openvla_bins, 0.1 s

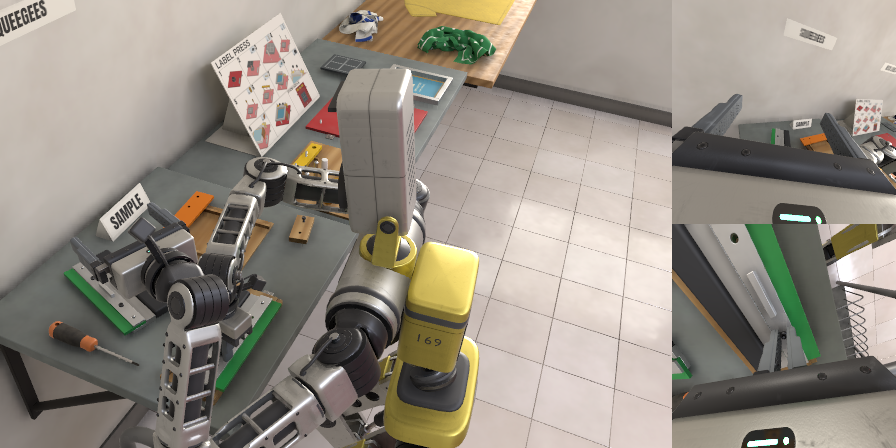R -214 244 1209, -5 77 63, 83 39 -41, 10. L -316 7 918, -69 -44 58, 73 -42 54, 110. Base. Camera 1861, 5 -77 -63

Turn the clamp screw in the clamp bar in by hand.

128 128 128 126 161 155 0 128 128 128 128 128 128 255 128 128 128
